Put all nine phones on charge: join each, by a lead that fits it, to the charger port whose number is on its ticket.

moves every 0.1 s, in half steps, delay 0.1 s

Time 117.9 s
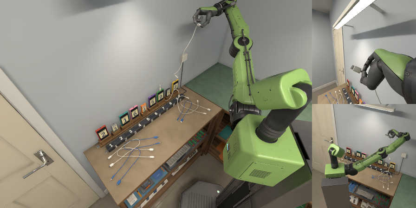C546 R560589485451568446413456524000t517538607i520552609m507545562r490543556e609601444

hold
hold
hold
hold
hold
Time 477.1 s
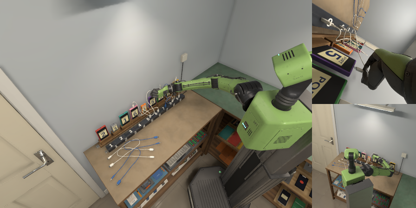C546 R489711487409510540459498409000t515539606i519552609m507545564r490543557e610681476

Rt505515491i504485489m500501498r500501499
Rt504510494i502489492r500501498
Rt504507496i502492494m500500499r500500499
Rt503504498i501494496m500499502r500499501
Rm500499504r500498504
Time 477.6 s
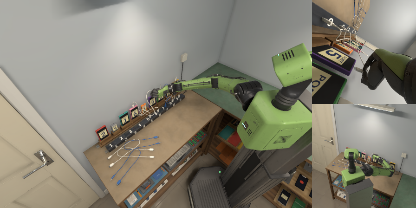C546 R489711487409510540459498409000t515539606i519552609m507545562r490543555e610681476

hold
Rt503506497i502493496m500500503
hold
R498498501499498503500t502508496i501492495
R499494503498488516500t502509495m500500499
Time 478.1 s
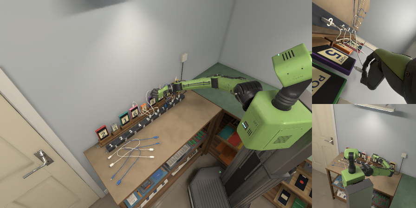C546 R489711487409510540459498409000t516538607i522551609m507544567r490541559e609681476

R502488499497482531500i498492494r500501499
R499490498498488527500t502510495
R494494496497498514500t502511494i499491493m500500498r500501498
R494502496500502504500i500490493
Rt503512493i501489492m500500498
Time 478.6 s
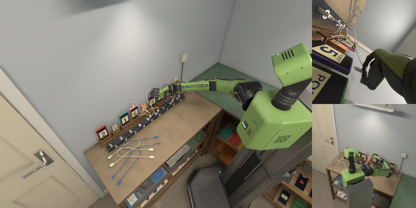C546 R489709487406496533468490406000t516538607i521551609m507544566r490542558e606686472

Rr500500499
R498500501
hold
hold
hold
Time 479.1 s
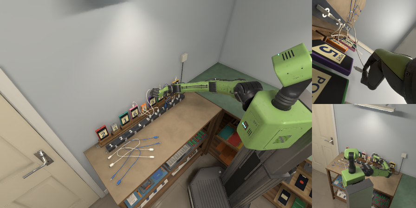C546 R488709487406495533467490406000t516538607i519551609m507544564r490543557e606687471

Rm500501499r500501499
hold
R500502500
R500504500501500497500
R500508500501502497500
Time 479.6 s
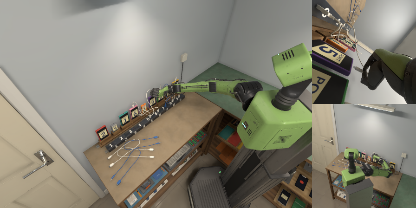C546 R488709487406495534467490406000t516538607i519551609m507545563r490544556e606687471

R500508500
R501508502500502500500
R504506500
R506504500502500499500
R507506502t504514492i503487491
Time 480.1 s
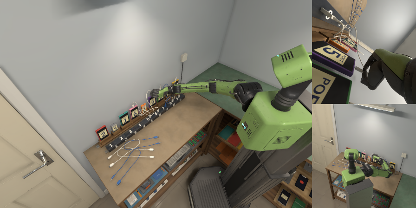C546 R488711487406496534466490406000t516538607i519552609m507545563r490544556e606688471

R507508502499500498500t504516491i504485489
R505512502t504518489i504483487
Rt505519487i505482485
R501512502t505521485i505480483
R500512504t506522484i505479482
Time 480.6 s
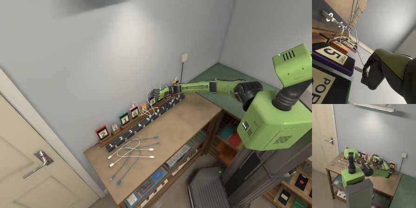C546 R489711487406496534467491406000t515539607i519552609m507545563r490544556e607688471

hold
hold
hold
hold
R501514504
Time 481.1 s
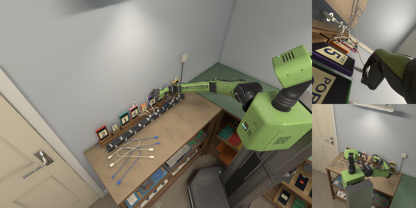C546 R489711487406496534467491406000t515539607i519552609m507545563r490544556e607688472

R501516504499502498500
R502520506499504498500
R502522506
R502524506497504499500
R500526506
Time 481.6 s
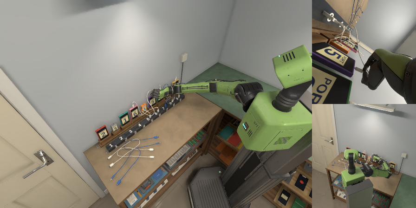C546 R489711487406496534466491406000t514539607i519552609m507545563r490544556e606689471

R501528508
R501532508499504498500
hold
R494506507499500498500
hold
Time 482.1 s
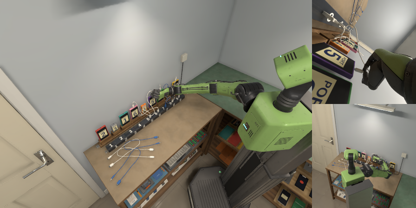C546 R490712486407494535466491407000t513539607i519552609m507545563r490544556e606690470

hold
hold
hold
hold
hold
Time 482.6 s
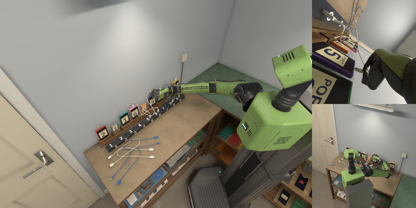C546 R489711487406495534466491406000t513539607i519552609m507545563r490544556e606689471

hold
R500504504
R500502504500500500500
R500498504
R500494504500498500500
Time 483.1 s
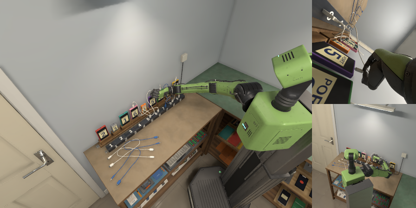C546 R489711487406495534466491406000t513539607i519552609m507545563r490544556e606689471

R501494502t507520486i505480484
Rt506516489i504484487m500500499
Rt505512493i502488491r500500499
Rt505511494
Ri502488492
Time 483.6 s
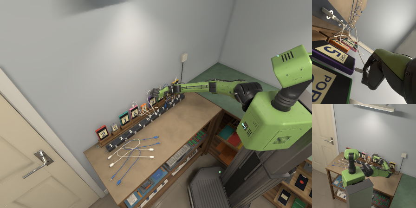C546 R489711488406495534467491406000t514539607i519552609m507545562r490544555e606688472

Rr500500501
hold
hold
R495492498496508478500
R494486496490516459500
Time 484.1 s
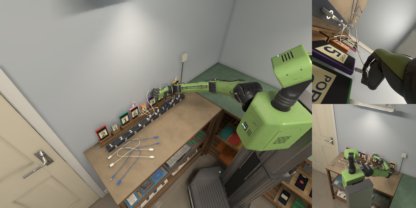C546 R489711488406496534466491406000t514538607i520552609m507545562r490544556e606688472

R503486492493512464500t505513493i502488491m500500501
R512496491497502482500t505512493
hold
R502500499499498498500
Ri503488492
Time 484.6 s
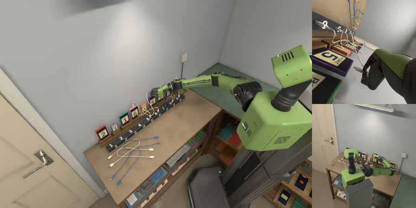C546 R489710487410517539460495409000t515538607i519552609m507545563r490544556e610677478

R502500499
hold
hold
hold
hold
R498502501507498506500
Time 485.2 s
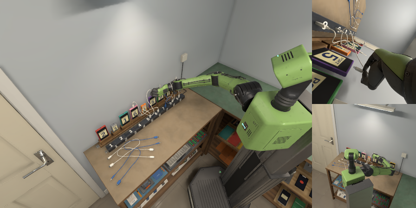C546 R489710487409518539460495409000t515538607i519552609m507545563r490544556e610677478

R498504501513498510500
R498506501510500509500
R498504501505500507500
R498506501
R500508500501502502500
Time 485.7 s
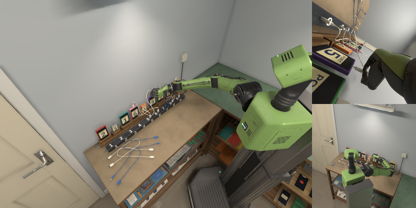C546 R489711487408510539461498408000t515538607i519552609m507545563r490544556e609681477

R504508500
R507508502500500500500
R505510502t504513493i503487491
R503514503t504515491i503486489
R501514504t505517489i504484487
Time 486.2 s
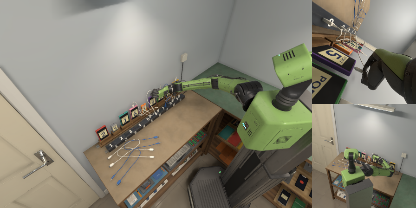C546 R490712487408508539461498408000t514539607i519552609m507545563r490544556e609682475

Rt506519487i504482485
Rt507520486i505480484
Rt507522484i505479481
hold
hold
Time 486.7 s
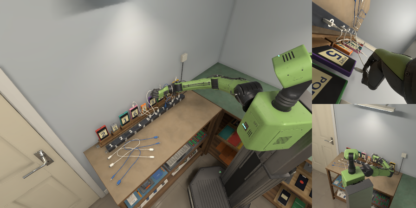C546 R490712487408508539461498408000t513539607i519552609m507545563r490544556e609682476

R500514506
R501518508499504498500
R501524508
R502526510498504501500
R502530512498504501500
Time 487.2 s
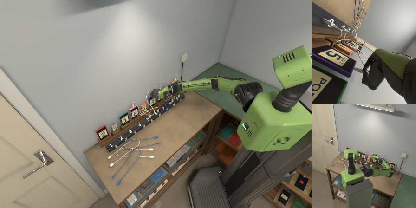C546 R489712486408508540460498408000t513539607i519552609m507545563r490544556e609684475

R503534514497506499500
R505536513
R506538515499506498500
R508536521
hold
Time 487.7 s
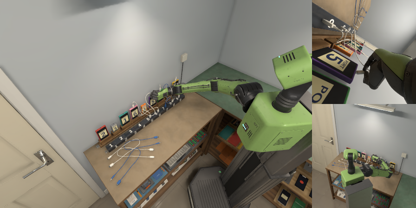C546 R488714485409506541459496409000t509542606i519553609m507545563r490544556e609687473

R499504509500500500500 B500500500
R499504509
hold
hold
hold
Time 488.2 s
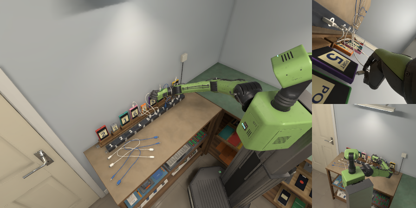C546 R488714485409506541459496409000t510542606i519552609m507545563r490544556e608687473

hold
hold
R506502510499498498500
R510500513500498496500
R513498516500496496500
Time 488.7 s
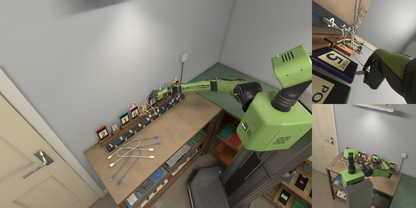C546 R488714486409506540460496409000t510542606i519552609m507545563r490544556e608686473

R512496515501496497500
R509494512502496499500t510517489i504482486m500500499
R507494508501496497500t510512493i503486490r500500499
R507496508t509510495i502489492
R507496508500496500500t509507496i502491494
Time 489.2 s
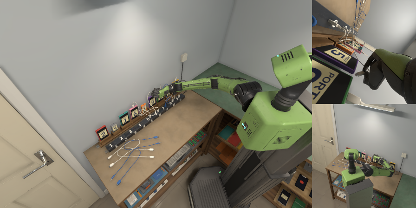C546 R491713489407508537463498407000t509541606i519550609m507545562r490544555e609682476

R504496505t508504498i501494496m499499502r500499502
R503492501500498500500t508505498m499499504r500498503
R499488498500498500500m500499505r500498504
R499488498500496500500
R500492500m500500503r500500503
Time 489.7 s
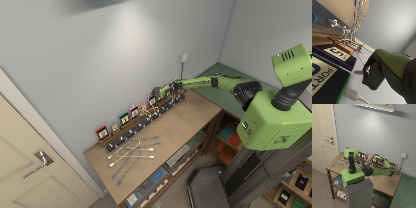C546 R491711490406508534465498406000t511539606i519551609m507544567r490541559e609680477

Rr500500502
Rt506506498
R501498497500500500500
hold
hold
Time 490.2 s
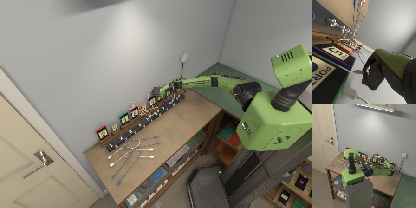C546 R491710490406509533466498406000t512538607i519551609m506544568r490541561e609679477

hold
R500500500
hold
hold
hold
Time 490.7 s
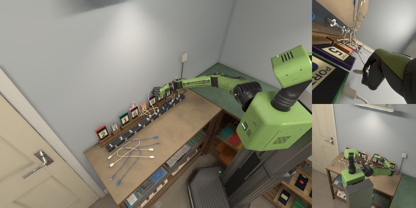C546 R491710490406509533466498406000t513538607i519551609m506544568r490541561e609679477

hold
hold
hold
R499498496494500500500
R496496495485500499500
